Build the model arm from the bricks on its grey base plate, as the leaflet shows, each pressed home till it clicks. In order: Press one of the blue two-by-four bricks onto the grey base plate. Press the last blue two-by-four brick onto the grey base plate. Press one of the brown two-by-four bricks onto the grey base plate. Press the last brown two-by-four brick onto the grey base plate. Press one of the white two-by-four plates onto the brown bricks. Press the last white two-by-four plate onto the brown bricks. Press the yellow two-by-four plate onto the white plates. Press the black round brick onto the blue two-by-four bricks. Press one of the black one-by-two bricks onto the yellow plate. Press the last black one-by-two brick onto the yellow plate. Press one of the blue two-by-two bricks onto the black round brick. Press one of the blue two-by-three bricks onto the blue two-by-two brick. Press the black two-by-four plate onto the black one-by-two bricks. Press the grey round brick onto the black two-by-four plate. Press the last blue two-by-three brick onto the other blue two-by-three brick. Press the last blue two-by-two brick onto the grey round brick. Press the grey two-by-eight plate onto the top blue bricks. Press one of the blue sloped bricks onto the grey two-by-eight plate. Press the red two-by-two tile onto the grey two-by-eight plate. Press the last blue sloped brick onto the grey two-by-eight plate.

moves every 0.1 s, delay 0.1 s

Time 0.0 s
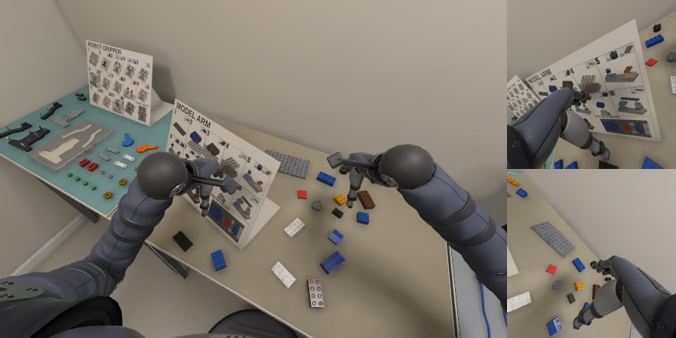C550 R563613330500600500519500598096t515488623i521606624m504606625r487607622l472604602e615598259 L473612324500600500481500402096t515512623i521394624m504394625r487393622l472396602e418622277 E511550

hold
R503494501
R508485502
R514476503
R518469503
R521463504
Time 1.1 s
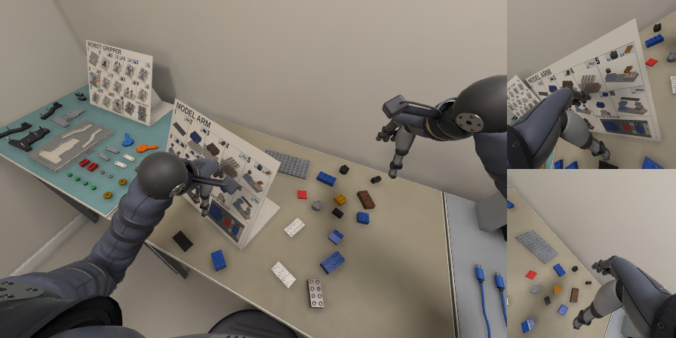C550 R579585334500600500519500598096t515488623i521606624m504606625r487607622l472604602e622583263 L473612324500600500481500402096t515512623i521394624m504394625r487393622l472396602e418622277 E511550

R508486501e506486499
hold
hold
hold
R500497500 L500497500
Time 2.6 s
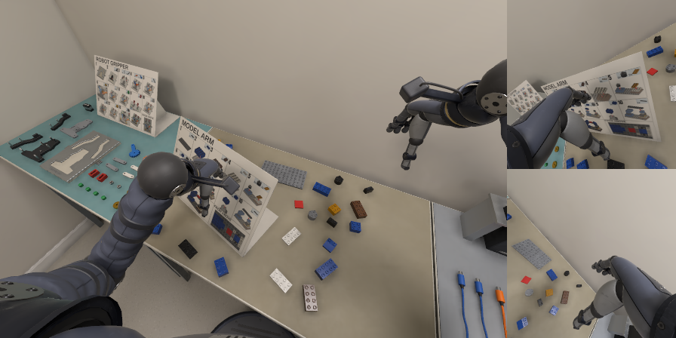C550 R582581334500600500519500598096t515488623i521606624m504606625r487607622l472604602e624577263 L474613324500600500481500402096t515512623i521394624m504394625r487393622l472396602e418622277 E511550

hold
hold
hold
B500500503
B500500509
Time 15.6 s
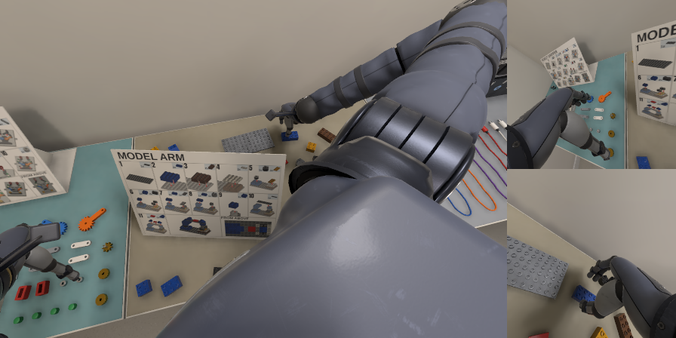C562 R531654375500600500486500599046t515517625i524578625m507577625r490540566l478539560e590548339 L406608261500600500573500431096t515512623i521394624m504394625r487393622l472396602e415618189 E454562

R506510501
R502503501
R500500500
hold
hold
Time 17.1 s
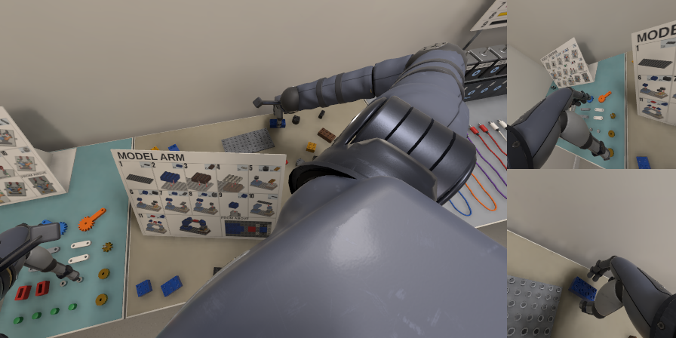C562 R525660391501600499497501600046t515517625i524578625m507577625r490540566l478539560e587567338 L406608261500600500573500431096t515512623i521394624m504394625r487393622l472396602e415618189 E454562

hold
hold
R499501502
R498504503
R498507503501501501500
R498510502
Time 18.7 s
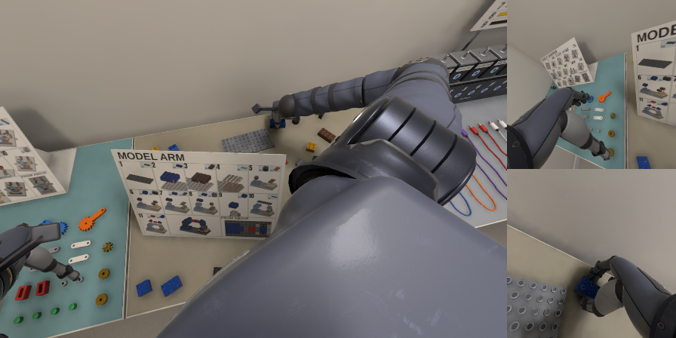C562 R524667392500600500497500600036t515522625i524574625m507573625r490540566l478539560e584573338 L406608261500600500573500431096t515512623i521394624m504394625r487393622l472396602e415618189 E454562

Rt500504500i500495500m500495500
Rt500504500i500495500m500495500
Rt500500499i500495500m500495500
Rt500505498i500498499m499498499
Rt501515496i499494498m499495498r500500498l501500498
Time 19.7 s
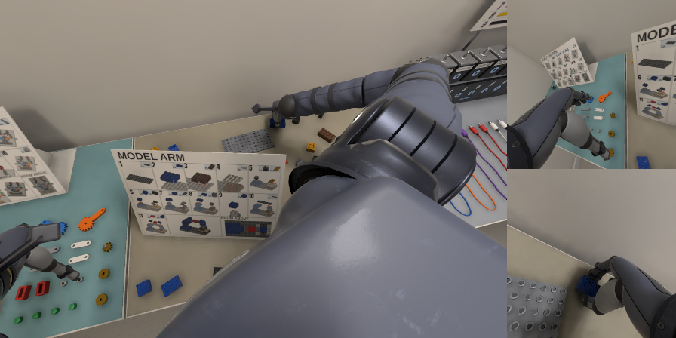C562 R524667393500600500497500600026t515527624i524568625m507568625r490540562l479539557e584573338 L406608261500600500573500431096t515512623i521394624m504394625r487393622l472396602e415618189 E454562

Rr500500497l500500498
R500498500r500500497l500500498
R500489500
R499479498500499500500r499501498l500501498
R494476491500496500500
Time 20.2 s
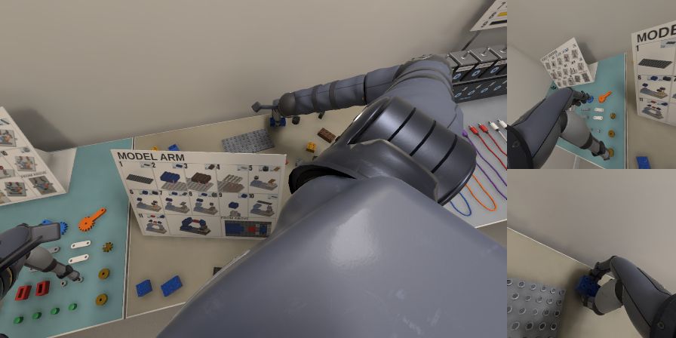C562 R523664392500600500497500600026t515527624i523568625m507568625r491540558l479539553e585572338 L406608261500600500573500431096t515512623i521394624m504394625r487393622l472396602e415618189 E454562

R487479482500492500500
R477488472500488500500r500501499l500501499
R470498468500484500500
R469503473500485500500
R473504482500488500500r500501499l500501499
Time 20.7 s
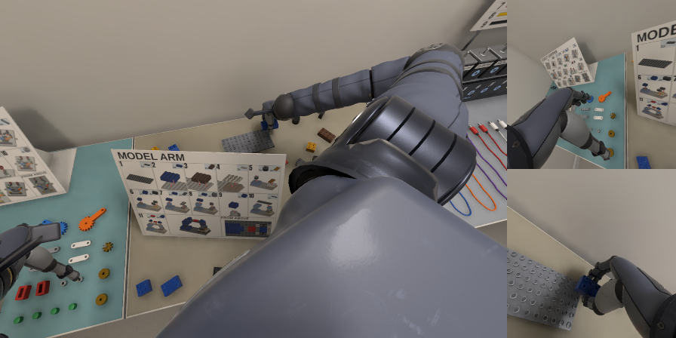C562 R513657380500600501476499597026t515527624i523568625m507568625r490541557l478541552e586567339 L406608261500600500573500431096t515512623i521394624m504394625r487393622l472396602e415618189 E454562

R484511490500493500500
R495517497
R500513499
hold
R501500500
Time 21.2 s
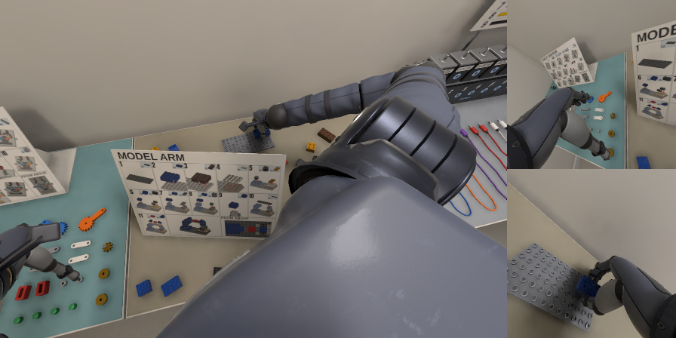C562 R507663376500600501468499595026t515527624i523568625m507568625r490542556l478542551e584575337 L406608261500600500573500431096t515512623i521394624m504394625r487393622l472396602e415618189 E454562

hold
R500500500500499500500
R500501500
R500502499500499500500
R500502500
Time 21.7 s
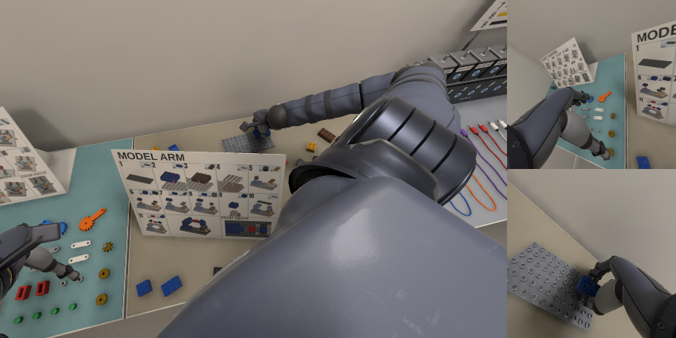C562 R507663376500600501467499595026t515527624i523568625m507568625r490542556l478542551e584575338 L406608261500600500573500431096t515512623i521394624m504394625r487393622l472396602e415618189 E454562

R501502501
R501502501
R501502501
R500502500
R500502500
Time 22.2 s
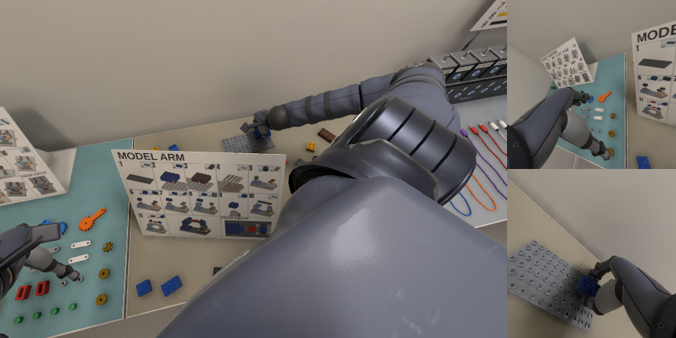C562 R507664377500600501467499594026t515527624i523568625m507568625r490542556l478542551e584575337 L406608261500600500573500431096t515512623i521394624m504394625r487393622l472396602e415618189 E454562

hold
R500501500
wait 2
R500499500t504533487i498483495m499484494r500501500
R499498500t505538483i498480493m499482492
R499500500t505539482i498479493m499480492
R500503500t505539482
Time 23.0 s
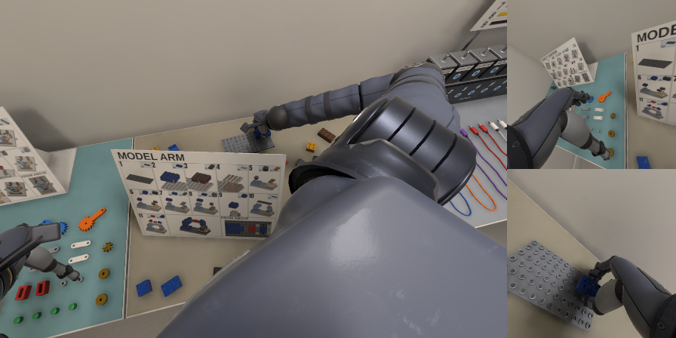C562 R507664377500600501467499594025t515527624i523568625m506568625r490543556l478542551e584575337 L406608261500600500573500431096t515512623i521394624m504394625r487393622l472396602e415618189 E454562

R501505499
R501507499
R501511499
R502516499
R502519499
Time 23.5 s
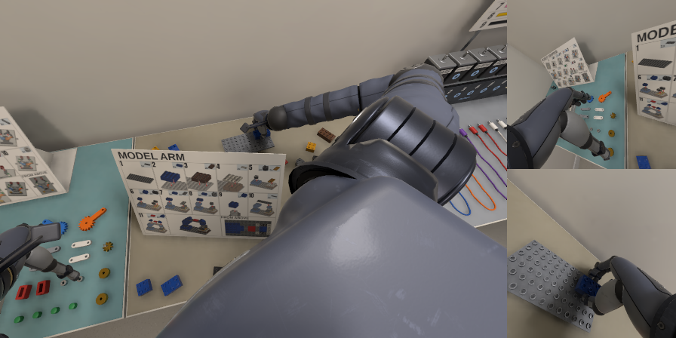C562 R507665377500600501467499594025t515528624i524568625m507568625r490543556l478542551e583576338 L406608261500600500573500431096t515512623i521394624m504394625r487393622l472396602e415618190 E454562

R502521499
hold
hold
R502514499
R501507499
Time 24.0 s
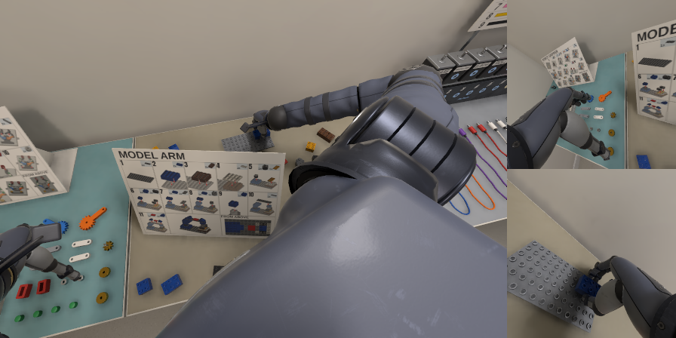C562 R507665378499600501467499594025t515528623i524568625m507568625r490543556l478542551e583577339 L406609261500600500573500431096t515512623i521394624m504394625r487393622l472396602e415618190 E454562

R500501500
R499497500
R499498500
R500500500
R500500499
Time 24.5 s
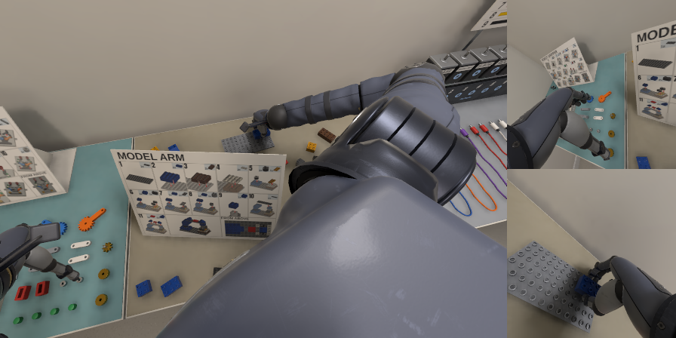C562 R507664377500600501467499594025t515528624i524568625m507568625r490543556l478542551e584575337 L406608261500600500573500431096t515512623i521394624m504394625r487393622l472396602e415618189 E454562

R499498499
R500499500
R500502500
R501501499
R501498498
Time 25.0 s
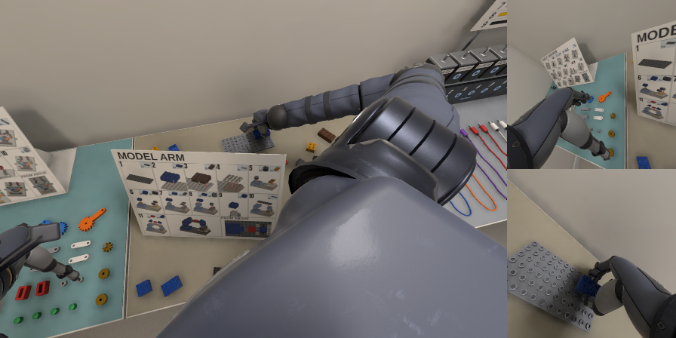C562 R507664377500600501467499594025t515528624i524568625m507568625r490543556l478542551e584576337 L406608261500600500573500431096t515512623i521394624m504394625r487393622l472396602e415618189 E454562

R501499499
R500502500
R500501500
R501498500
R501499500
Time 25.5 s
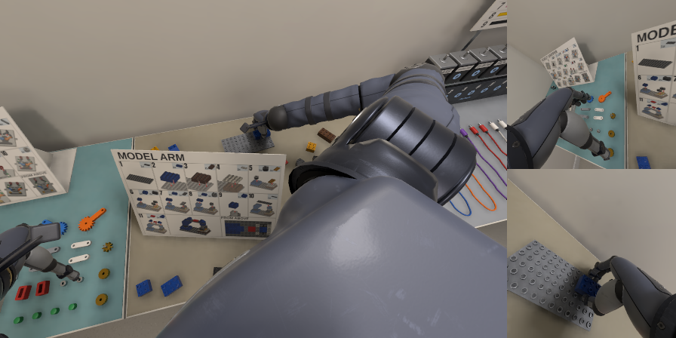C562 R507664376500600501467499594025t515528624i524568625m507568625r490543556l478542551e584576337 L406608261500600500573500431096t515512623i521394624m504394625r487393622l472396602e415618189 E454562

R500502500
R500501501
R500498501
R500499501
R500502500
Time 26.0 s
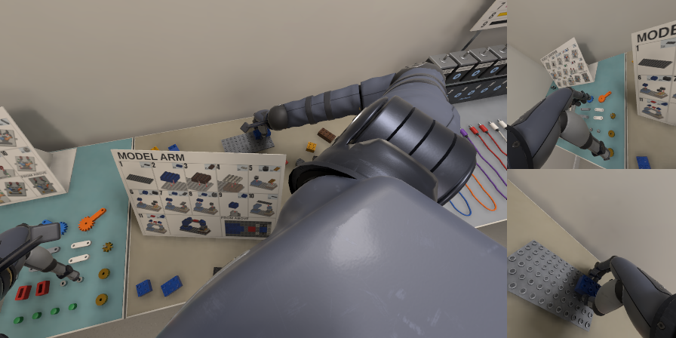C562 R507664377500600501467499594025t515528624i524568625m507568625r490543556l478542551e584575337 L406608261500600500573500431096t515512623i521394624m504394625r487393622l472396602e415618189 E454562

R499500499
R499498499
R500499500
R500502500
R500503500
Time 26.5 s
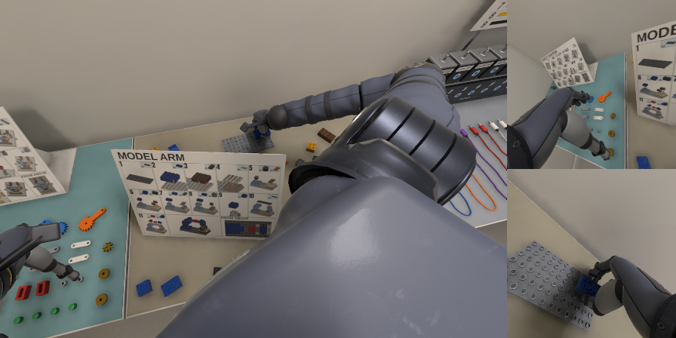C562 R507664377500600501467499594025t515528624i524568625m507568625r490543556l478542551e584575337 L406608261500600500573500431096t515512623i521394624m504394625r487393622l472396602e415618189 E454562

hold
hold
R501504499
R501508499
R502513499
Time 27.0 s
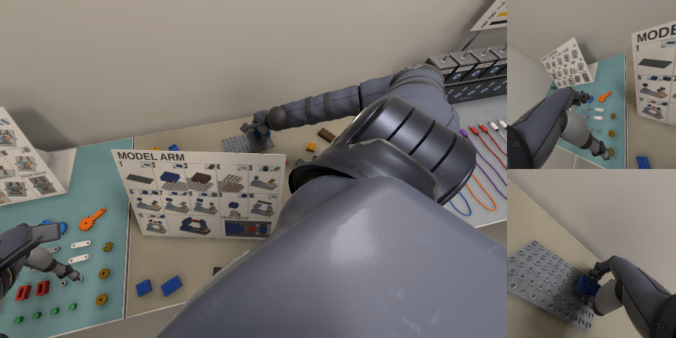C562 R507665377500600501467499594025t515528624i524568625m507568625r490543556l478542551e584576337 L406608261500600500573500431096t515512623i521394624m504394625r487393622l472396602e415618189 E454562

R502517499
R503521499
R503523499
R503524499
hold
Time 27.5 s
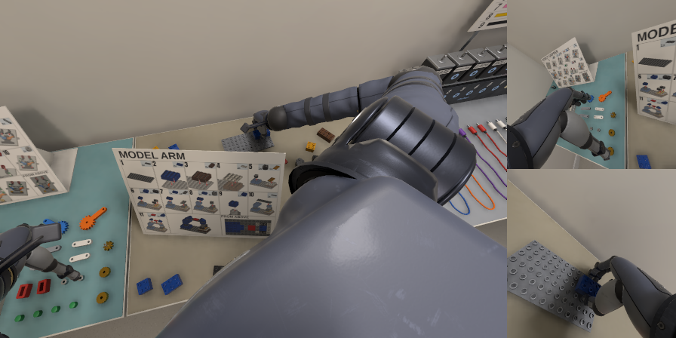C562 R507665379499600501467498594025t514528623i524568625m507568625r490543556l478542551e583577339 L406609262500600501573500431096t515512623i521394624m504394625r487393622l472396602e415618191 E454562

hold
R503513499e499502500
R502503499
R501495500
R500489499
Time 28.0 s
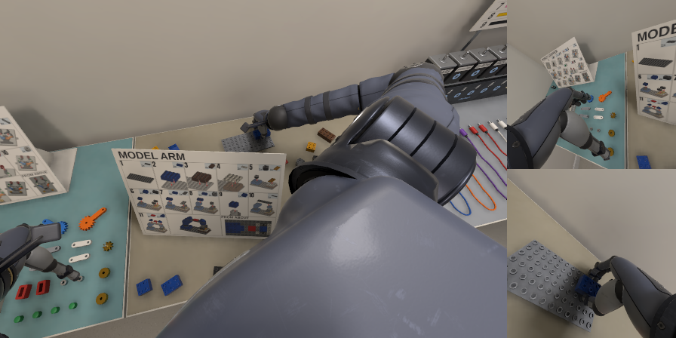C562 R507665377500600500467500594025t515528623i524568625m507568625r490543556l478542551e584575338 L406609261500600500573500431096t515512623i521394624m504394625r487393622l472396602e416618189 E454562

R500488499
R500494499
hold
hold
hold
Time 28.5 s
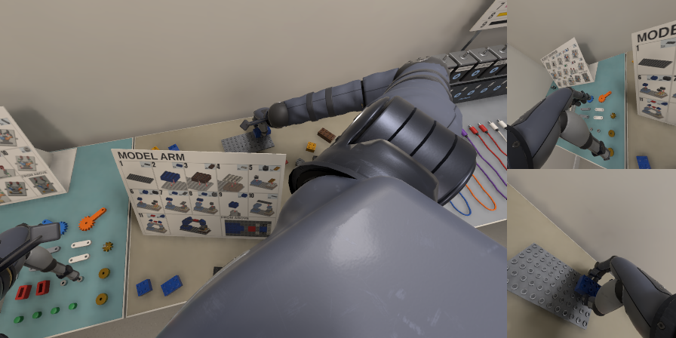C562 R507661377500600501467499594025t515528623i524568625m507568625r490543556l478542551e584573338 L406608261500600500573500431096t515512623i521394624m504394625r487393622l472396602e415618189 E454562

hold
R499504498
R498508498
R499507500
R500504502
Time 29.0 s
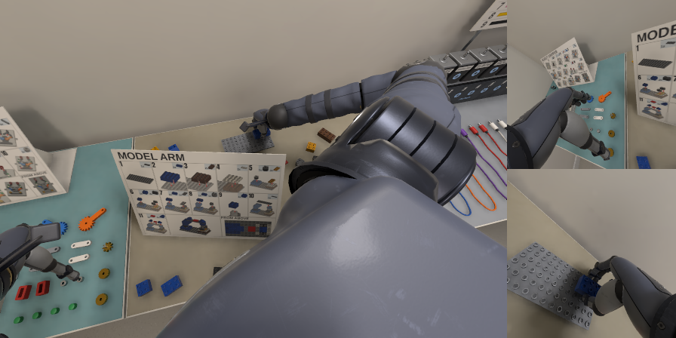C562 R507663376500600501467499594025t515528623i524568625m507568625r490543556l478542551e584575338 L406608261500600500573500431096t515512623i521394624m504394625r487393622l472396602e415618189 E454562

R501503501
R501502501
R501502500
R500502500
hold
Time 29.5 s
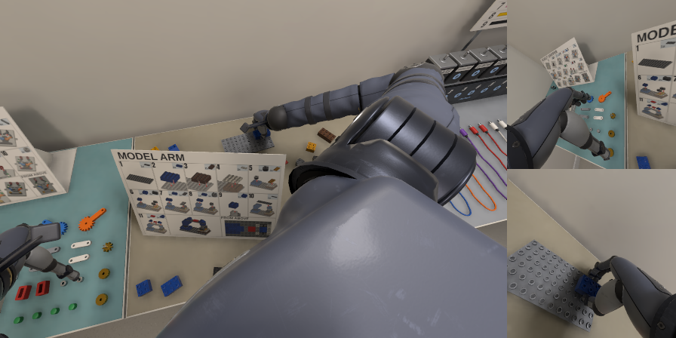C562 R507665377500600501467499594025t515528623i524568625m507568625r490543556l478542551e584576338 L406608261500600500573500431096t515512623i521394624m504394625r487393622l472396602e415618189 E454562

hold
R499500501
R499499501
R499500501
R500502500
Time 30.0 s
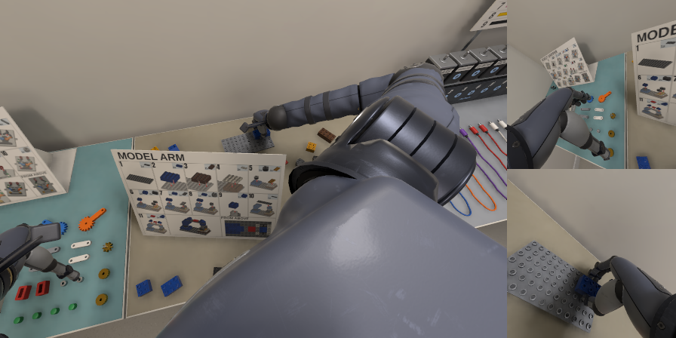C562 R507665377500600501467499594025t515528623i524568625m507568625r490543556l478542551e583576337 L406608261500600500573500431096t515512623i521394624m504394625r487393622l472396602e415618189 E454562

R500500499
R499498499
R499500500
R500502500
R500501498
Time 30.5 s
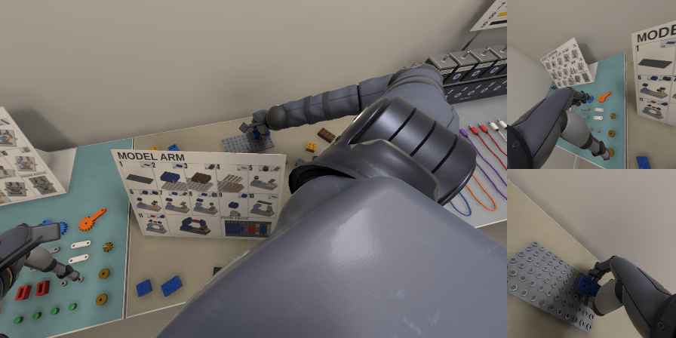C562 R506665377500600501467499594025t515528623i524568625m507568625r490543556l478542551e583576337 L406608261500600500573500431096t515512623i521394624m504394625r487393622l472396602e415618189 E454562

R501498498
R501500499
R500502500
R500501499
R501499499
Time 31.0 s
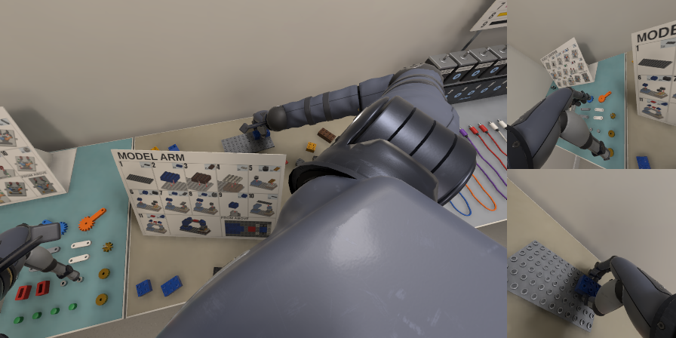C562 R507665376500600501467499594025t515528623i524568625m507568625r490543556l478542551e583576337 L406608261500600500573500431096t515512623i521394624m504394625r487393622l472396602e415618189 E454562

R501500500
R501502500
R501500500
R501499500
R501500501
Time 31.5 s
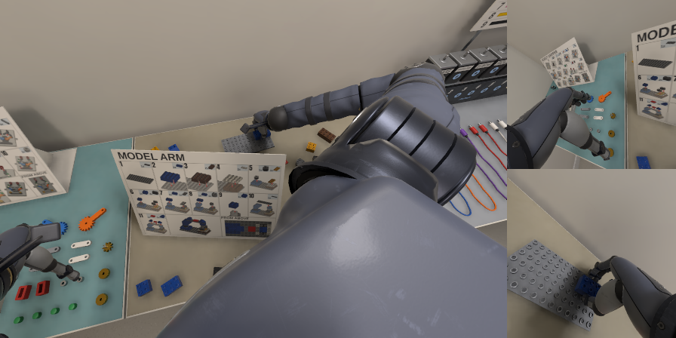C562 R507665376500600501467499594025t515528623i524568625m507568625r490543556l478542551e584575337 L406608261500600500573500431096t515512623i521394624m504394625r487393622l472396602e415618189 E454562

R501502501
R500500501
R500499501
R500500501
R500502501
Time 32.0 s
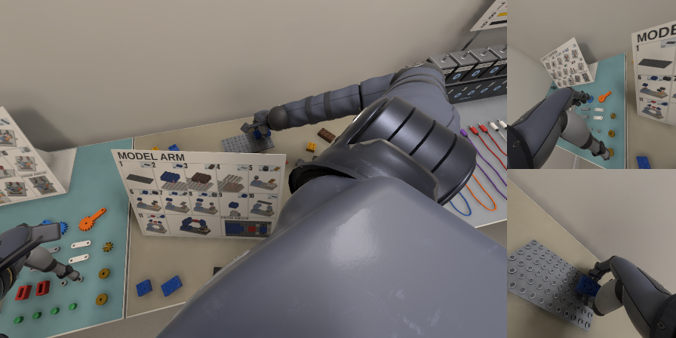C562 R508664377500600501467499594025t515528623i524568625m507568625r490543556l478542551e584575337 L406608261500600500573500431096t515512623i521394624m504394625r487393622l472396602e415618189 E454562

R499500501
R499498501
R499500501
R500502500
R500501499
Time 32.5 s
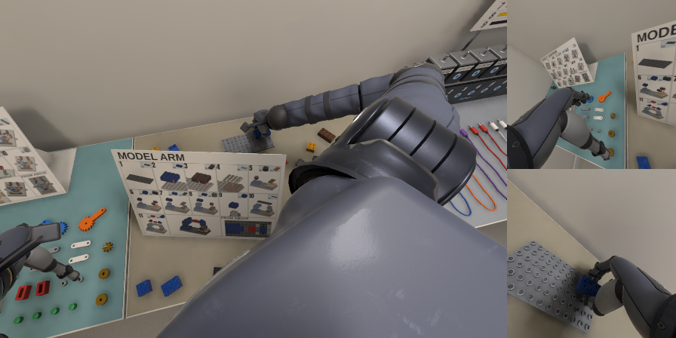C562 R507665377500600501467499594025t515528623i524568625m507568625r490543556l478542551e584575337 L406608261500600500573500431096t515512623i521394624m504394625r487393622l472396602e415618189 E454562

R499498498
R499500498
R500502499
hold
hold
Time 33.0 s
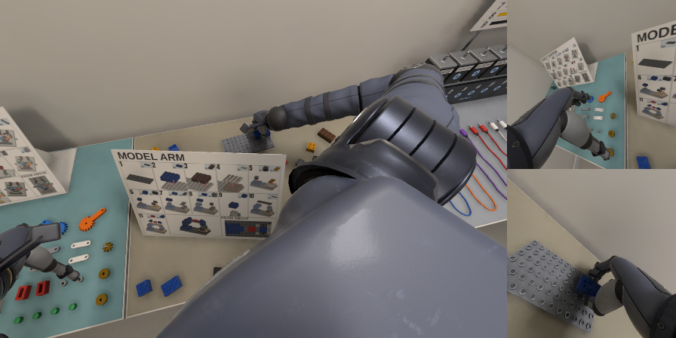C562 R507665377500600501467499594025t515528623i524568625m507568625r490543556l478542551e584576337 L406608261500600500573500431096t515512623i521394624m504394625r487393622l472396602e415618189 E454562

R501505500
R501509500
R502513499
R502518499
R503521499
R503523499
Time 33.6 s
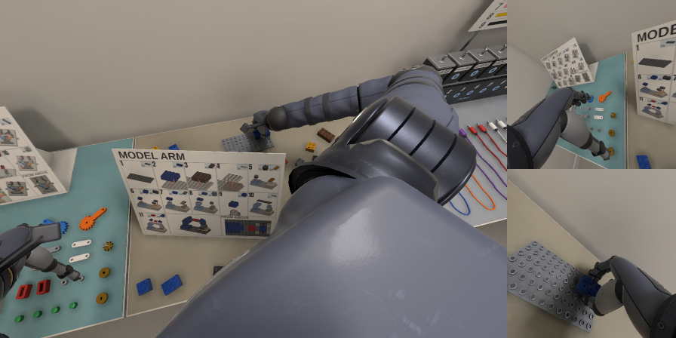C562 R507665378499600501467499594025t514528623i524568625m507568625r490543556l478542551e583577339 L406609261500600500573500431096t515512623i521394624m504394625r487393622l472396602e415618190 E454562

R503524499
hold
hold
R503522499
R504518499
R504513498
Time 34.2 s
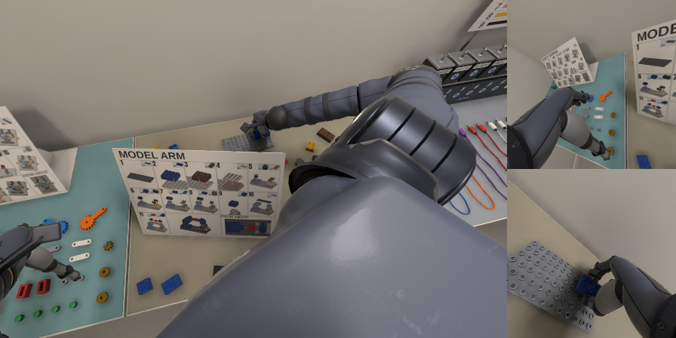C562 R507665378499600501467499594025t514528623i524568625m507568625r490543556l478542551e583577339 L406609261500600500573500431096t515512623i521394624m504394625r487393622l472396602e415618191 E454562

R504510498
R503508498
R503506498
R503505498
R503504498
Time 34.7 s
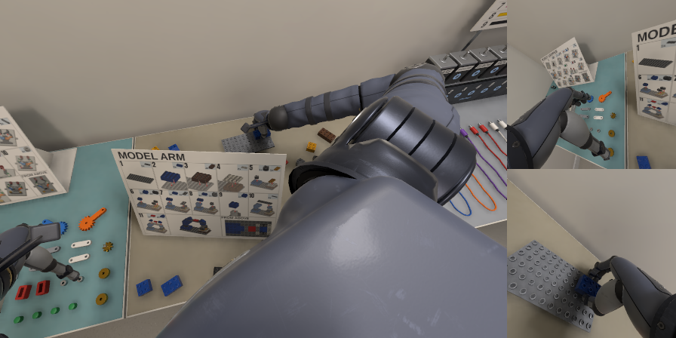C562 R507665377499600501467499594025t515528623i525568625m507568625r490543556l478542551e584576337 L406608261500600500573500431096t515512623i521394624m504394625r487393622l472396602e415618189 E454562

R502503498
hold
R500502498
R499502499
R498502500
R498501501
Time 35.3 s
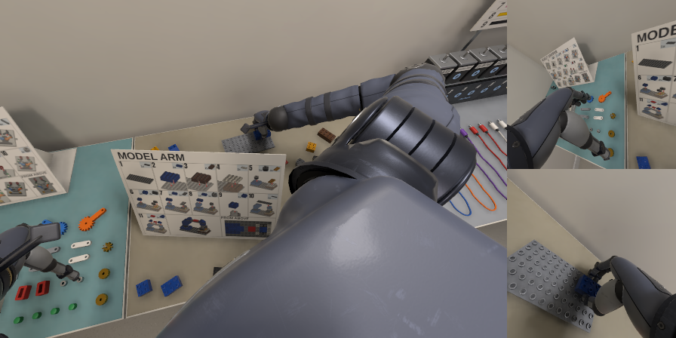C562 R507665376500600501467499594025t515528623i525568625m507568625r490543556l478542551e584576337 L406608261500600500573500431096t515512623i521394624m504394625r487393622l472396602e415618189 E454562

R498501501
R498503501
R499503501
R500504501
R501503501
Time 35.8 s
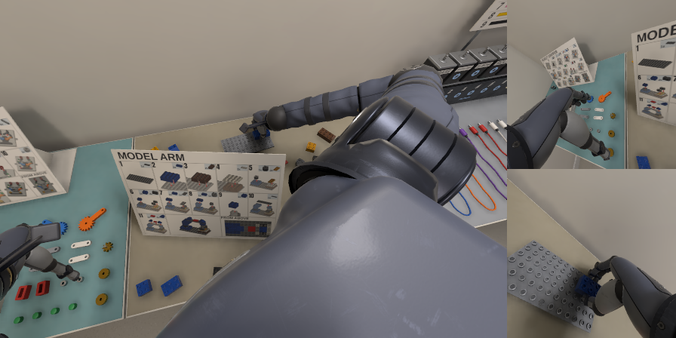C562 R506665377500600501467499594025t515528623i524567625m507568625r490543556l478542551e583577337 L406608261500600500573500431096t515512623i521394624m504394625r487393622l472396602e415618189 E454562

R502502502
hold
R502501501
R503500500
R503501499
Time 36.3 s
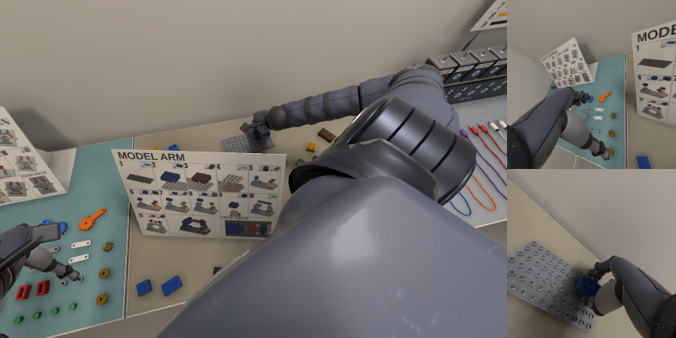C562 R507665377500600501467499594025t515528623i525567625m507568625r490543556l478542551e584576337 L406608261500600500573500431096t515512623i521394624m504394625r487393622l472396602e415618189 E454562

R502503499
hold
R500504499
R500504498
R500502497
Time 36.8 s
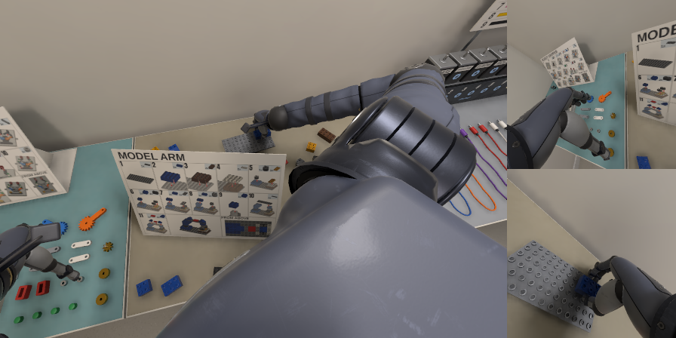C562 R508665377500600501467499594025t514528623i524568625m507568625r490543556l478542551e584576337 L406608261500600500573500431096t515512623i521394624m504394625r487393622l472396602e415618189 E454562

R500502496
R499502497
R498501496
R497501497
hold
